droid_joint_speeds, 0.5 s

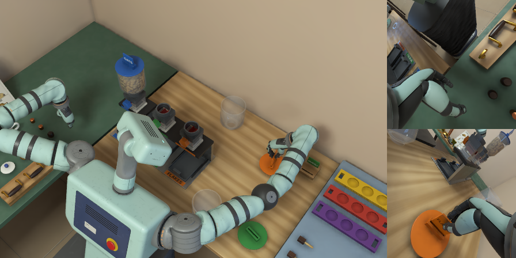R joints 90 48 -31 40 141 -130 -42, 675 -283 73, 1 -3 -100, -19 98 -3, 0, tips 13 33 104, 18 45 105, 3 45 105. L joints 102 147 -86 131 142 -96 -61, 291 498 123, 6 54 -84, 4 84 54, 31, tips 13 -9 104, 12 -69 105, 5 -37 62. Torso joints 77. Base. Camera -247 -555 1478, 48 35 -80, 58 -81 -1

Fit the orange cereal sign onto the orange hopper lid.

[-0.27, 0.14, 0.16, 0.50, -0.19, 0.33, -0.13, 1.00, 0.000, 0.000, 0.000, 0.000, 0.000, 0.000, 0.000, 0.000, 0.000, 0.00, 0.00, 0.00, 0.00, 0.00, 0.00, 0.00, 0.61, 0.000, 0.000, 0.000, 0.000, 0.000, 0.000, 0.000, 0.000, 0.000, 0.000, 0.000, 0.000, 0.000]
